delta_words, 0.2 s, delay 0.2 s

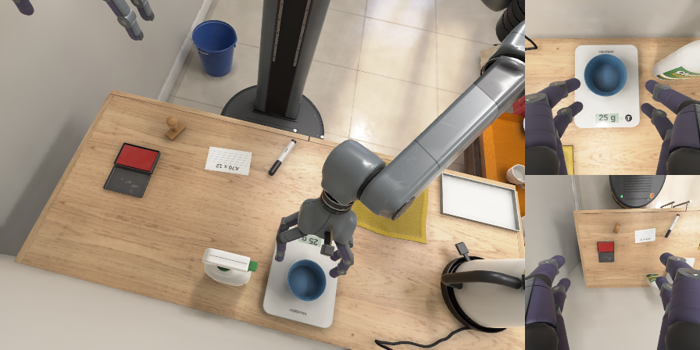R -250 325 412, 0 100 0, 97 0 -23, 151, tips 22 -87 176, 22 87 176, -22 87 176, -22 -87 176. L 150 672 93, -11 90 -41, -96 0 26, 105, tips 22 62 176, 22 -62 176, -22 -62 176, -22 62 176. Camera 1625, 6 92 40, 100 -7 0

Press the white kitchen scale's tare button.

R left 1 down 1 near 1 L left 23 down 4 away 54 tipaway 0t500500500i500500500m500499500r500500500
